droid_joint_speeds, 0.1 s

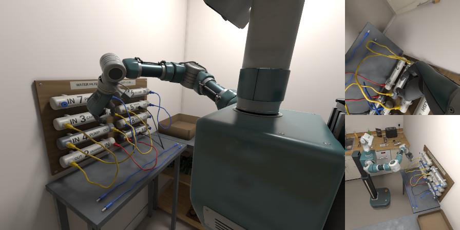R joints 113 23 -96 96 80 -81 -16, 580 -13 317, 43 -60 -68, 32 80 -50, 11, tips 15 28 125, 15 65 125, 6 43 74, -10 40 66, -21 39 59. Torso joints 693. Base. Camera 7 312 505, 58 -77 -27, -79 -61 5

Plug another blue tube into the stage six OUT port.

[0.08, 0.62, -0.13, 0.59, -0.18, -0.03, 0.37, 0.88, 0.000, 0.000, 0.000, 0.000, 0.000, 0.000, 0.000, 0.000, 0.000, 0.000, 0.000, 0.000, 0.000, 0.000, 0.000, -0.020, 0.000, 0.000, 0.00]
